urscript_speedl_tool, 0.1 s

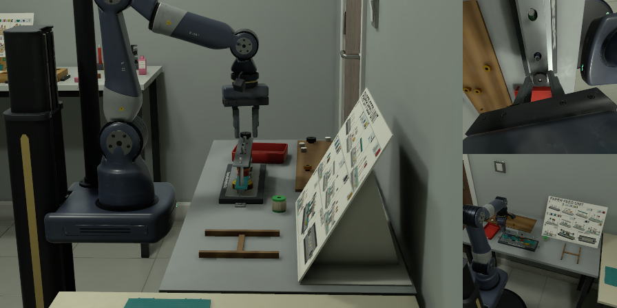R 28 465 1888, 0 100 0, -99 0 -12, 34. Base. Camera 570, -1 27 96, 100 2 0

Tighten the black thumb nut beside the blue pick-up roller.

speedl(in_tool([0.002, 0.009, 0.003, 0.01, -0.01, -2.01]), a=5)
rq_move(176)
set_base([0.000, 0.000, 0.00])
